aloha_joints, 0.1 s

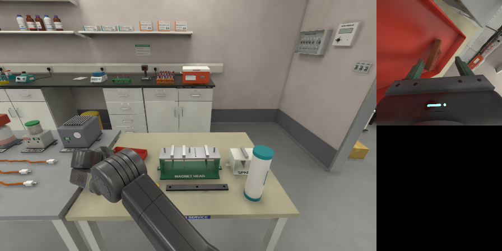R joints -94 69 42 -57 59 -33, 194 807 64, 69 37 -63, 17 76 63, 80. Torso joints 428. Camera -100 62 625, 69 56 -46, 63 -77 0
[-1.646, 1.209, 0.735, -0.991, 1.021, -0.574, 0.73, 0.428]

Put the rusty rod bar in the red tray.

[-1.645, 1.209, 0.736, -0.991, 1.021, -0.574, 0.73, 0.428]
